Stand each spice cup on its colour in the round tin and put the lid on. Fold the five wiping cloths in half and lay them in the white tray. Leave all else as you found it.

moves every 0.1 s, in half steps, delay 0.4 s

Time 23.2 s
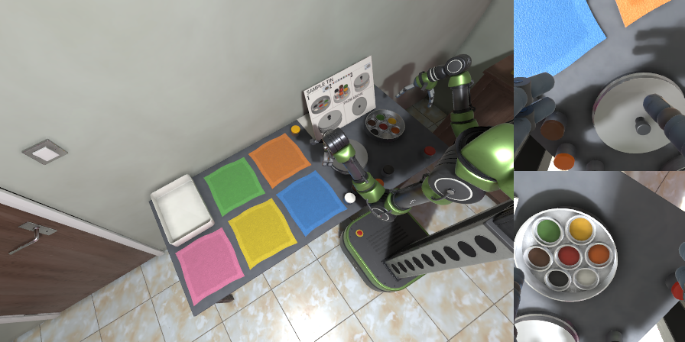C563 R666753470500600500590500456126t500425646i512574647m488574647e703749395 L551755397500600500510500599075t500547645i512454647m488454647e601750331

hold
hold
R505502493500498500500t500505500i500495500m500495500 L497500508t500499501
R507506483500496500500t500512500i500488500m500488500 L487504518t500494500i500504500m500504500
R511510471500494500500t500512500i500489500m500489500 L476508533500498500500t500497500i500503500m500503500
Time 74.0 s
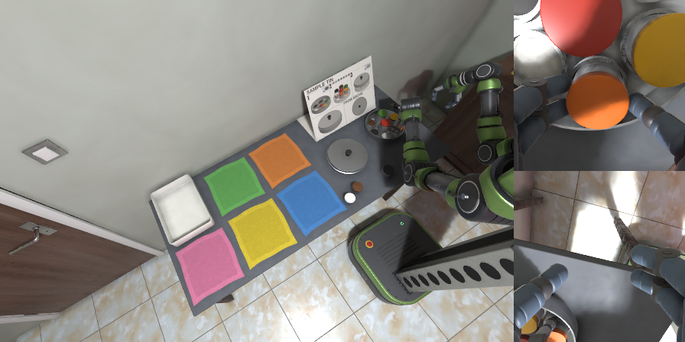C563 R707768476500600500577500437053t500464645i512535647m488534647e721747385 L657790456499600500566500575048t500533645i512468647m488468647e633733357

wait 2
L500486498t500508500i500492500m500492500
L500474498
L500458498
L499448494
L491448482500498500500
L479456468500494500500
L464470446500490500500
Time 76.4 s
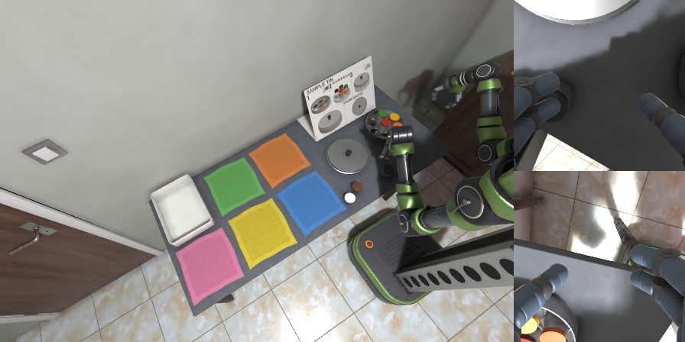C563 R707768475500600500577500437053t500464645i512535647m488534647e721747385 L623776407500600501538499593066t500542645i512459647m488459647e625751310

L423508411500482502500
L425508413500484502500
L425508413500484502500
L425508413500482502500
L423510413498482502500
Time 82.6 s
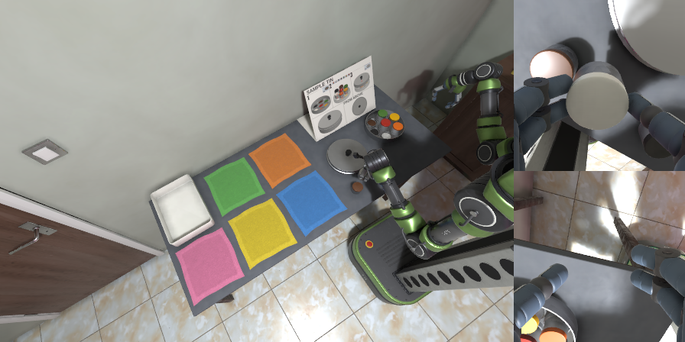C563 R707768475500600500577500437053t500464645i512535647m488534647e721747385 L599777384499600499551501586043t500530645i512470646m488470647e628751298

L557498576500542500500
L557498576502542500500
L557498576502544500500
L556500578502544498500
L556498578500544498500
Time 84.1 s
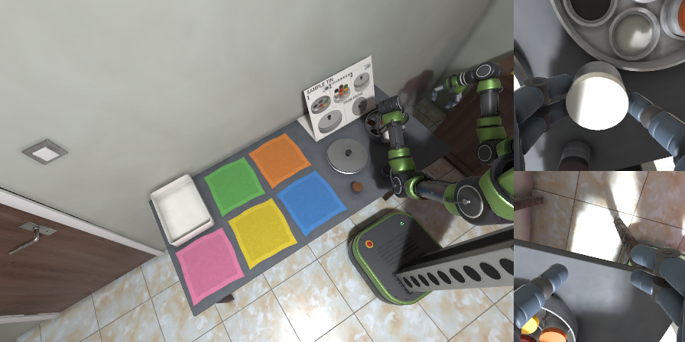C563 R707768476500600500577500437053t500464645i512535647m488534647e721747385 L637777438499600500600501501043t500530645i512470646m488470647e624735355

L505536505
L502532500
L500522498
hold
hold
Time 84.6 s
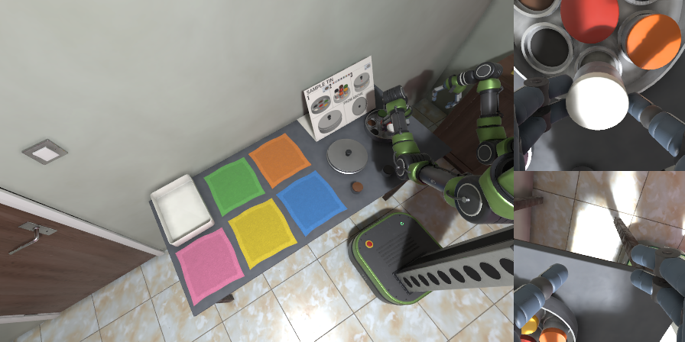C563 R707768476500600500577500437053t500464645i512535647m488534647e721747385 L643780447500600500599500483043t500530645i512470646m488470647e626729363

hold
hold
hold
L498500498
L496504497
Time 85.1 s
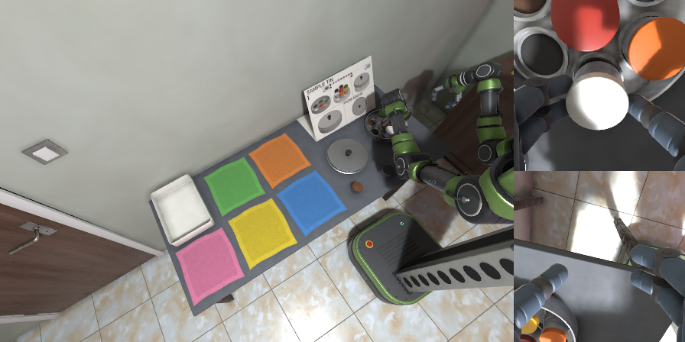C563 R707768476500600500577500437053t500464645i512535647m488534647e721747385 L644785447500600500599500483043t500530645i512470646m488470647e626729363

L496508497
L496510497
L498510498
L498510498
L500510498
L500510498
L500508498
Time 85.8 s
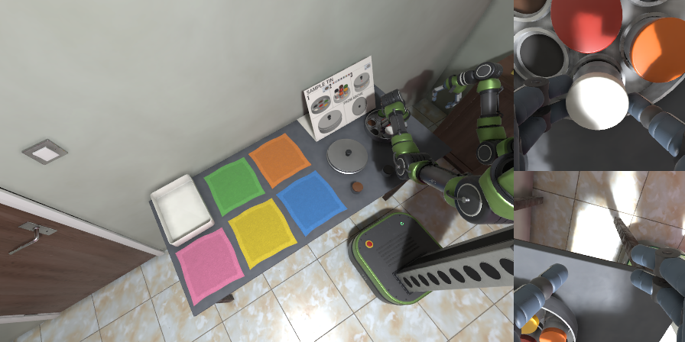C563 R707768476500600500577500437053t500464645i512535647m488534647e721747385 L643786447500600500599500483043t500530645i512470646m488470647e626729363

hold
L498502498
hold
hold
hold
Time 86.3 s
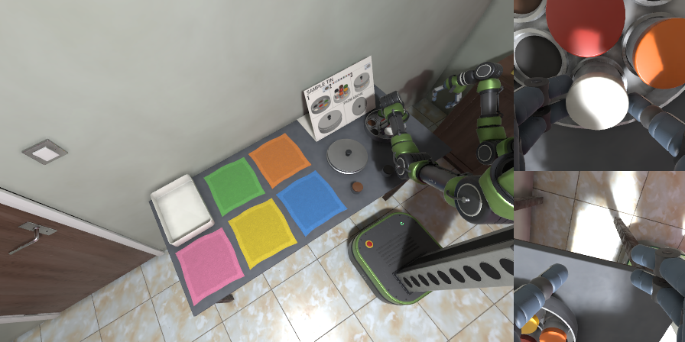C563 R707768476500600500577500437053t500464645i512535647m488534647e721747385 L643789447500600500599500483043t500530645i512470646m488470647e626728363

Lt500492499i500507499m500507499
Lt500497500i500502500m500502500
L501498496t500501500i500499500m500499500
Lt500502500i500498500m500498500
Lt500503500i500497500m500497500
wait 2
Lt500501500
Lt500501500
Lt500501500
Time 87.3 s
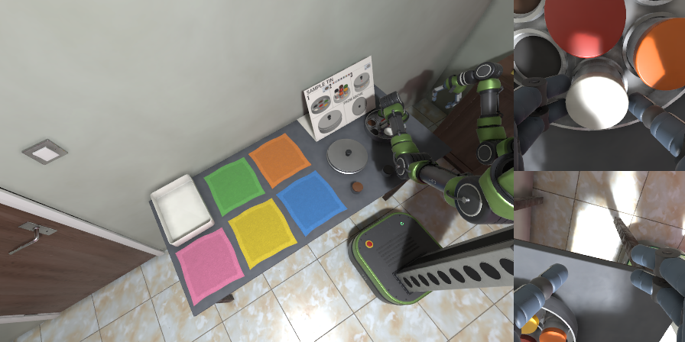C563 R707768476500600500577500437053t500464645i512535647m488534647e721747385 L643789447500600500599500483048t500533645i512467647m488467647e626729363

Lt500501500
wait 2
L498486498t500508500i500492500m500492500
L498472498
L498456498
L499448494
L492450485500494500500
L482458471500488500500
L469474451500478500500
L459484431500470500500
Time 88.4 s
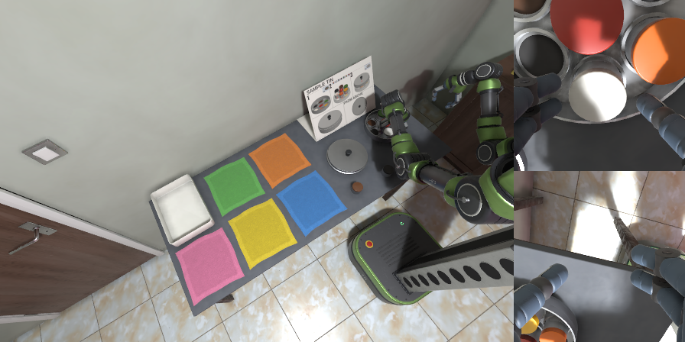C563 R707768476500600500577500437053t500464645i512535647m488534647e721747385 L643785447500600500599500483065t500542645i512459647m488459647e626729363

L451494417500464500500
L446496410500460500500
L446496408500458500500
L444496408498458500500
L444498408498460500500
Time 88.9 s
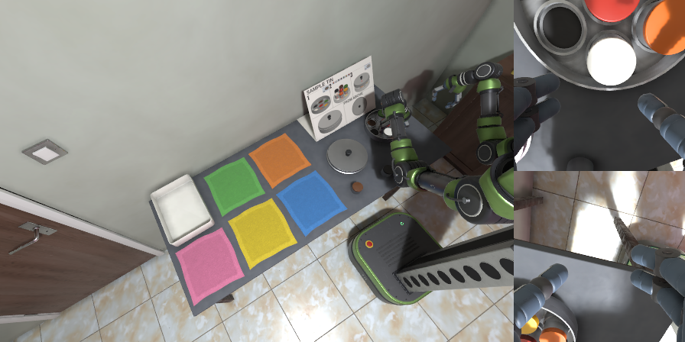C563 R707768476500600500577500437053t500464645i512535647m488534647e721747385 L638778438500600500600500497066t500542645i512459647m488459647e623737351

L444498410498460500500
L444500410500460500500
L442500410500458500500
L438502407500458500500
L434504404500458500500
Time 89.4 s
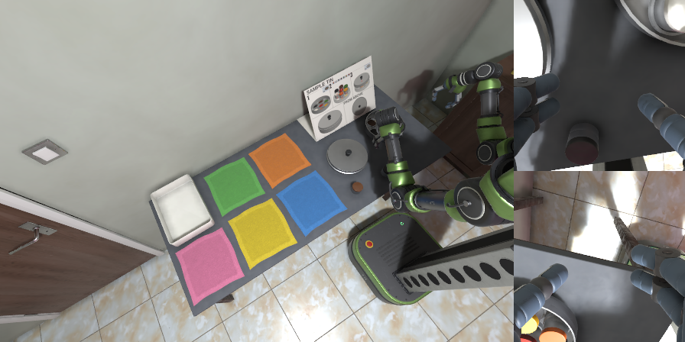C563 R707768476500600500577500437053t500464645i512535647m488534647e722747385 L626777419500600500596500527066t500542645i512459647m488459647e621747330

L430506404500460502500
L428508403498460502500
L428510403498460502500
L430510406500460500500
L433510410500462500500
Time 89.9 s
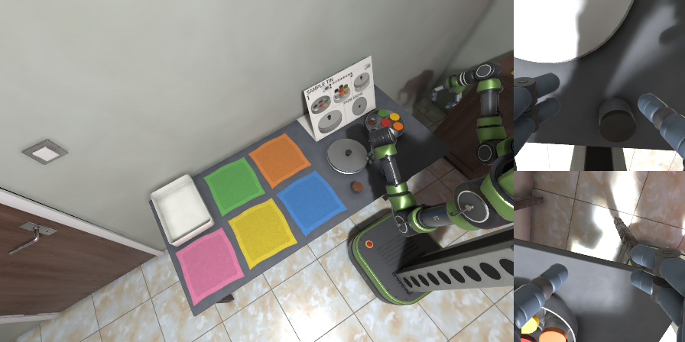C563 R707768475500600500577500437053t500464645i512535647m488534647e722747385 L614778402500600501585499553066t500542645i512459647m488459647e622750314

L438510417500464502500
L450512433498470502500
L462516449498478502500
L477524470
L487530482500494502500
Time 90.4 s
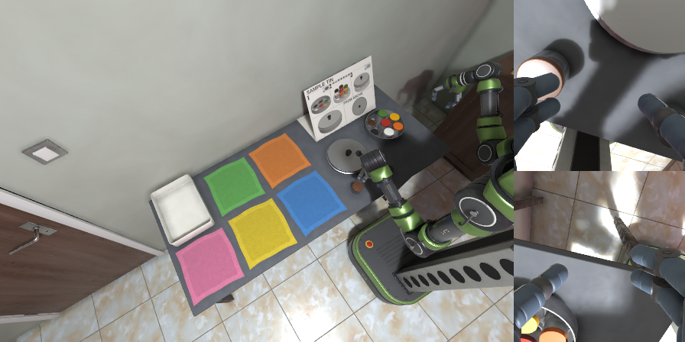C563 R707768475500600500577500437053t500464645i512535647m488534647e721747385 L599780381501600501565499576066t500542645i512459647m488459647e629751297

L495536491
L499538496
L500536498
L500530498
L500518498
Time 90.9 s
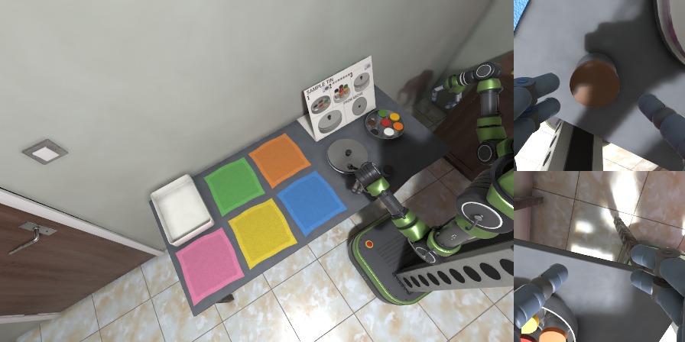C563 R707768475500600500577500437053t500464645i512535647m488534647e721747385 L591784371500600500553500585066t500542645i512459647m488459647e634750292

hold
L500502498
hold
hold
Lt500495500i500505500m500505500
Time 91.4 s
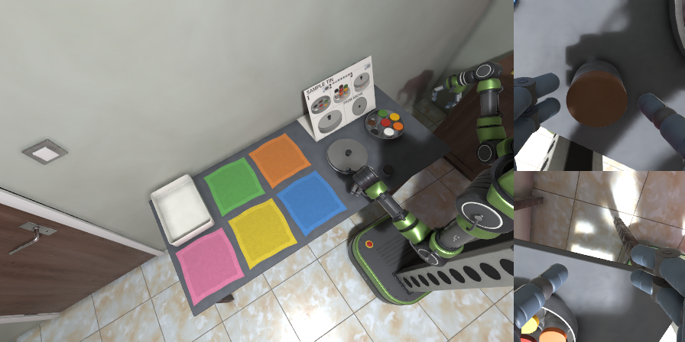C563 R707768475500600500577500437053t500464645i512535647m488534647e721747385 L591791371500600500552500585066t500542645i512459647m488459647e636750290

hold
Lt500495500i500505500m500505500
Lt500495500i500505500m500505500
Lt500495500i500505500m500505500
Lt500495500i500505500m500505500
Lt500495500i500505500m500505500
Lt500495500i500505500m500505500
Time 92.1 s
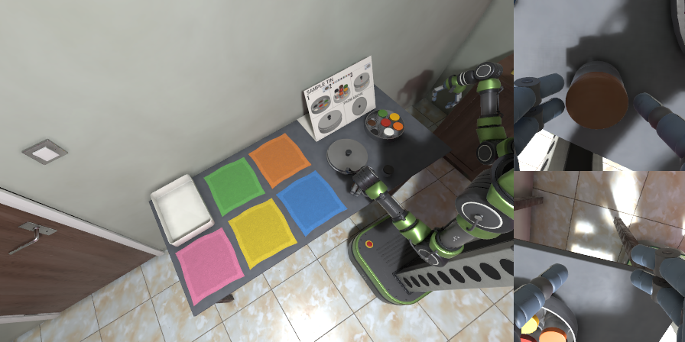C563 R707768475500600500577500437053t500464645i512535647m488534647e721747385 L591791371500600500552500585058t500538645i512463647m488463647e636750290

Lt500495500i500505500m500506500
Lt500498500i500502500m500502500
Lt500494499i500505499m500505499
Lt500490497i500508498m500508498
Lt500489497i500509498m500509498
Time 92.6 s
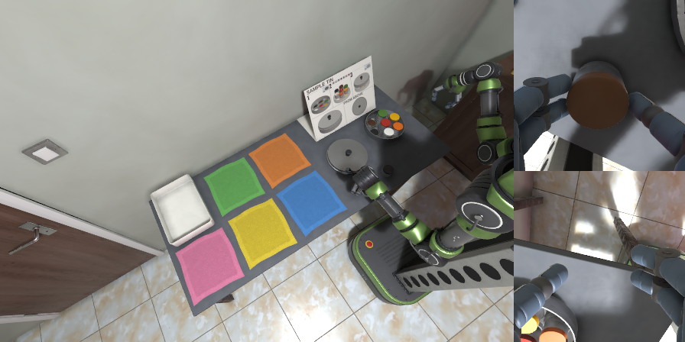C563 R707768475500600500577500437053t500464645i512535647m488534647e721747385 L591791371500600500552500585044t500531646i512469647m488469647e636750290

Lt500488497i500510498m500510498
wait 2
L500488498
L500474498
L500454498
L500440500
L503432509
L509436522
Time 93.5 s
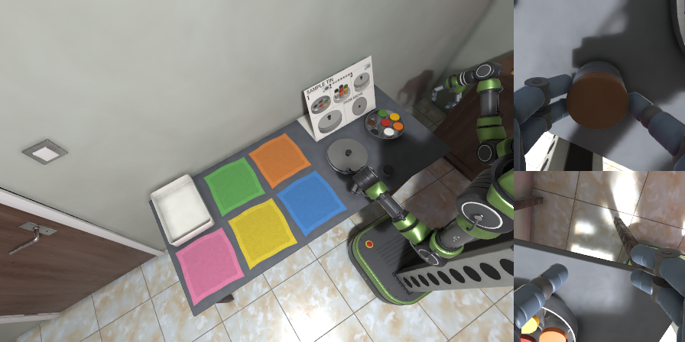C563 R707768475500600500577500437053t500464645i512535647m488534647e721747385 L591790371500600500552500585042t500530645i512470647m488470647e635750290

L521456548500496500500
L531476574500494498500
L537490595500492498500
L540496604500492498500
L542498606500494500500
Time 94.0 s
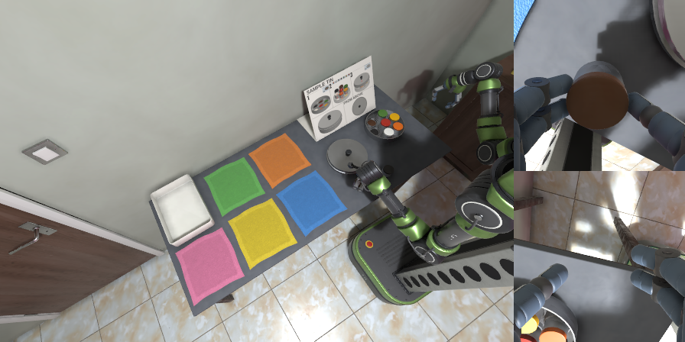C563 R707768475500600500577500437053t500464645i512535647m488534647e721747385 L591779373499600500552500585042t500530645i512470647m488470647e633750293

L542498606502494500500
L542498606502492500500
L542498604502492500500
L542498604502492500500
L542498606502492498500
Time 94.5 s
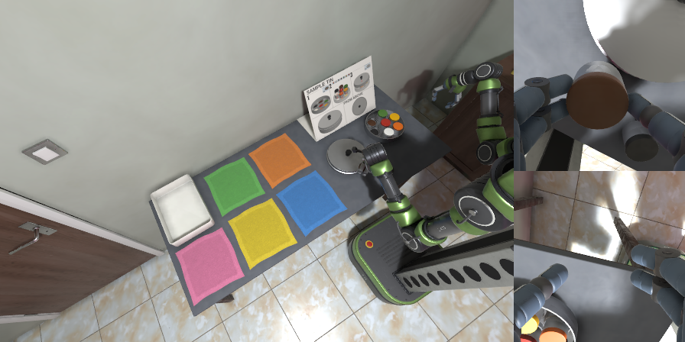C563 R707768476500600500577500437053t500464645i512535647m488534647e721747385 L598776392500600499548501588042t500530645i512470647m488470647e625751304

L542498606502492498500
L542498606502492500500
L542498606502494500500
L542496606502492500500
L540496604502492500500
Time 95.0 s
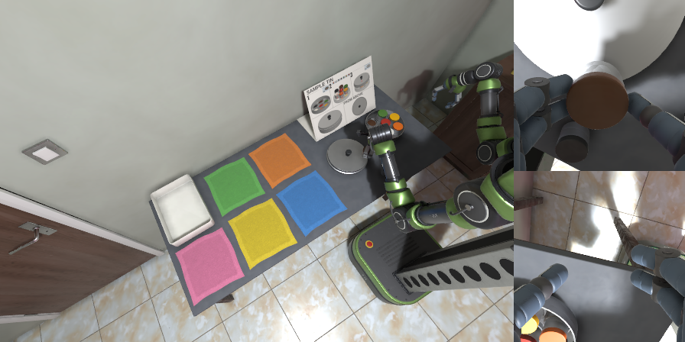C563 R707768475500600500577500437053t500464645i512535647m488534647e721747385 L608776418500600499542501591042t500530645i512470647m488470647e620748325

L540496604502492500500
L540498604502494500500
L542498604502494498500
L540496602502492498500
L537498595502492500500
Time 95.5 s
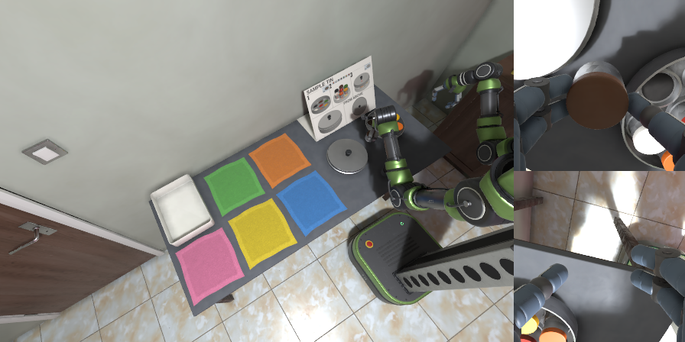C563 R707768476500600500577500437053t500464645i512535647m488534647e721747385 L617776439500600499537501593042t500530645i512470647m488470647e621743340

L529502582502494500500
L524510563502496500500
L514522539
L507534519
L501536506
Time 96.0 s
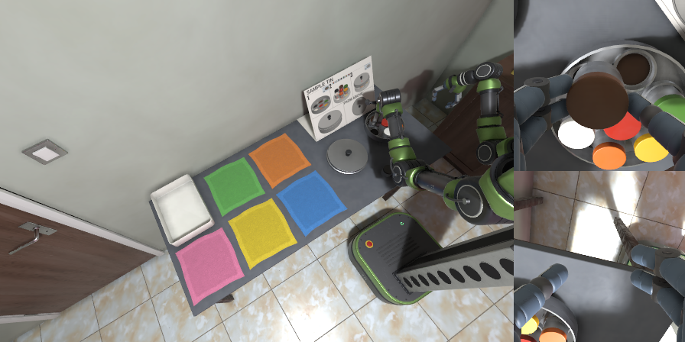C563 R707768476500600500577500437053t500464645i512535647m488534647e721747385 L626776462500600499532501595042t500530645i512470647m488470647e623732360

L498532498
L499520496
hold
hold
hold
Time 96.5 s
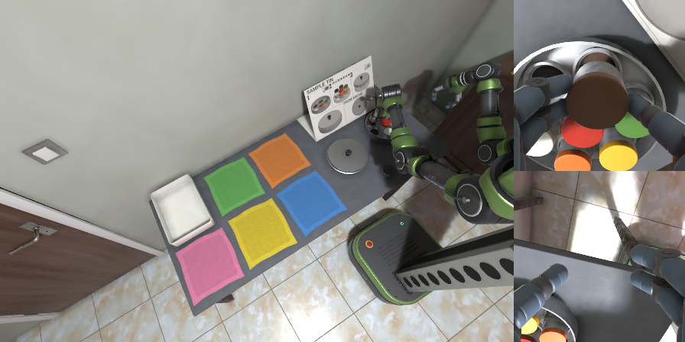C563 R707768476500600500577500437053t500464645i512535647m488534647e721747385 L629783471500600499531501595042t500530645i512470647m488470647e625724368

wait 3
L498496498
hold
hold
L498500498
L497504495
L495508495
L497510495
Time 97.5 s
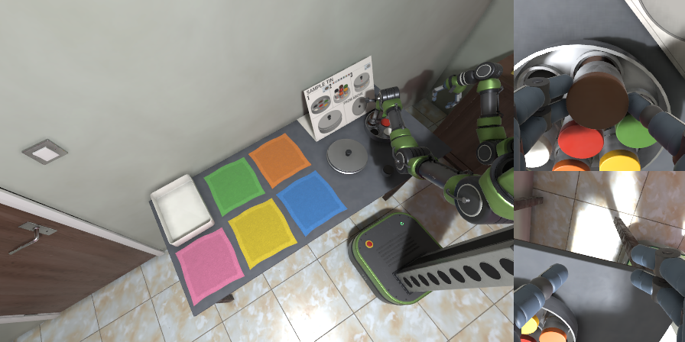C563 R707768476500600500577500437053t500464645i512535647m488534647e722747385 L629785471500600500531500595042t500530645i512470647m488470647e625725367

L498510498
L498510498
L498510498
L498510498
L500508498
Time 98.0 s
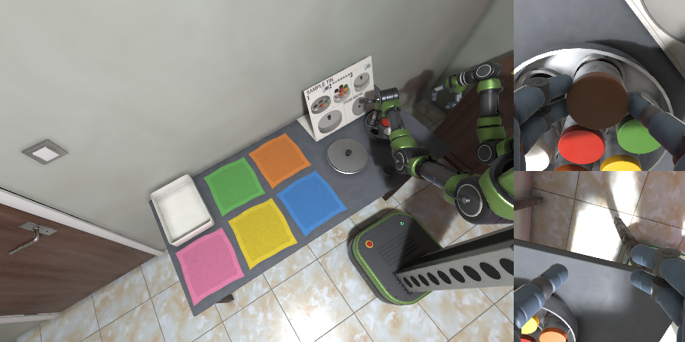C563 R707768476500600500577500437053t500464645i512535647m488534647e722747385 L628786471500600500531500595042t500530645i512470647m488470647e625725367

L500504498
L501502496
hold
hold
hold
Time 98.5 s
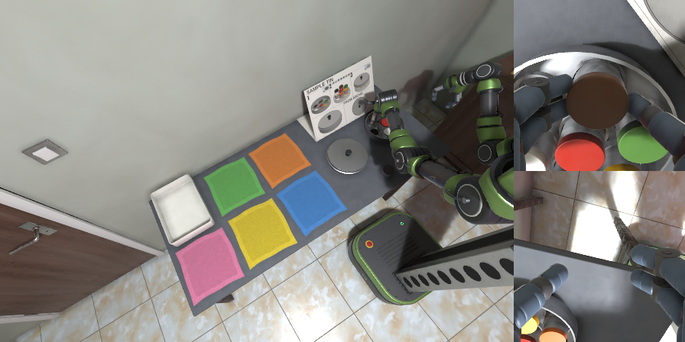C563 R707768476500600500577500437053t500464645i512535647m488534647e722747385 L628789471500600500531500595042t500530645i512470647m488470647e624724368

Lt500492498i500507498m500508498
Lt500497500i500503500m500503500
Lt500501500i500499500m500499500
Lt500502500i500498500m500498500
Lt500503500i500497500m500496500
Li500497500
Lt500502500
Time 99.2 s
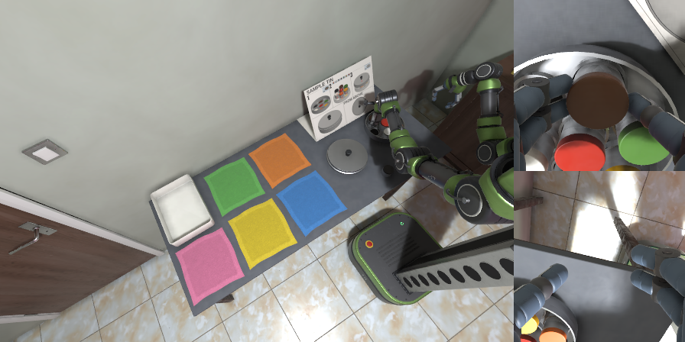C563 R707768476500600500577500437053t500464645i512535647m488534647e722747385 L628789471500600500531500595045t500531645i512469647m488469647e625725368

hold
hold
Lt500501500
Lm500500499
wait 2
L498486498t500507500i500493500m500493500
L498472498
L498456498m500495500
L501448494
L502450478
L503460458500502500500
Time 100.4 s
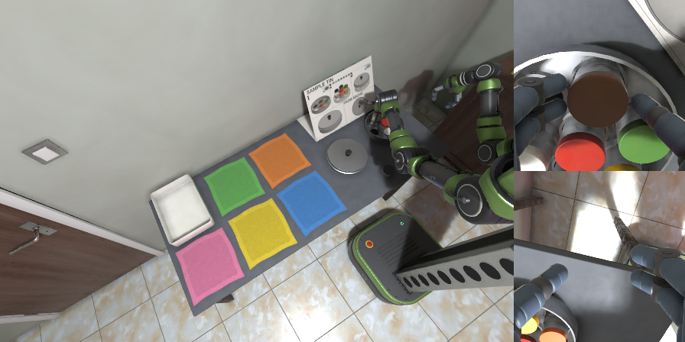C563 R707768476500600500577500437053t500464645i512535647m488534647e722747385 L628788471500600500531500595058t500538645i512463647m488463646e625725368

L501476431500504500500
L502488409500506500500
L503498393500506500500
L504502385500508500500
L505504381498508500500
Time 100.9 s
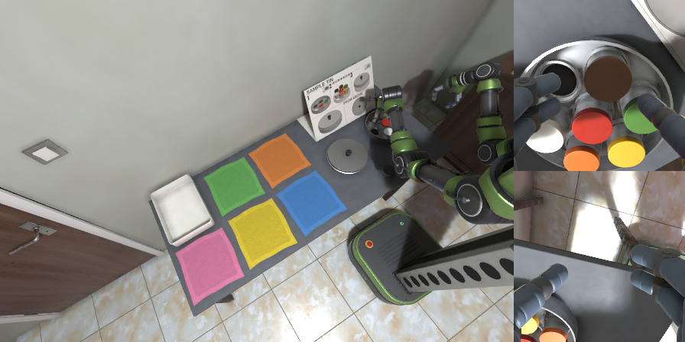C563 R707768476500600500577500437053t500464645i512535647m488534647e721747385 L629778465500600500532500595065t500541645i512459647m488460646e625730362

L505504379498508500500
L505502379498508500500
L505502381498508500500
L503502381498508500500
L503504381498506500500
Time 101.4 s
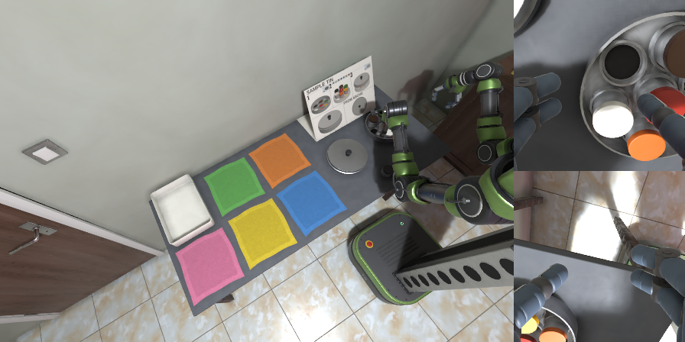C563 R707768475500600500577500437053t500464645i512535647m488534647e721747385 L630779441500600501537499593065t500541645i512459647m488460646e625743340

L503504381498506500500
L505504381498508500500
L504502387500508500500
L504502397500506500500
L504508415498506500500
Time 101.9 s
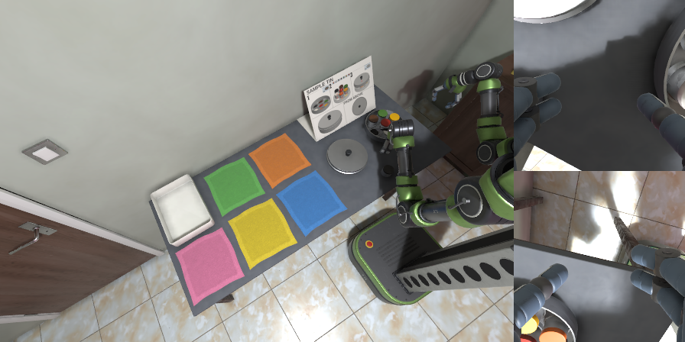C563 R707768476500600500577500437053t500464645i512535647m488534647e722747385 L630779419500600501541500591065t500541645i512459647m488460646e625749322

L502514436
L500522460
L500530478
L500534490
L501538494
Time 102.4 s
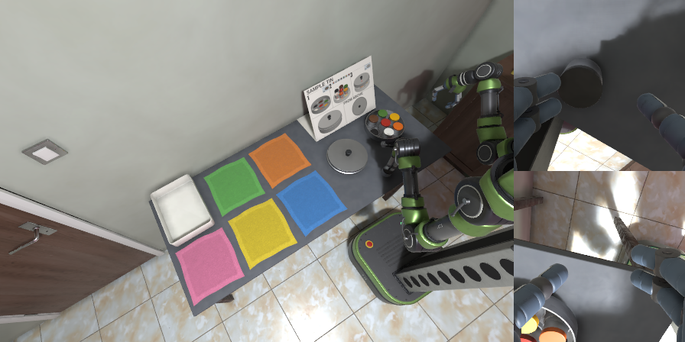C563 R707768475500600500577500437053t500464645i512535647m488534647e721747385 L631780397500600501546500589065t500541645i512459647m488460646e626751300

L501536496
L501530496
L500518498
hold
hold
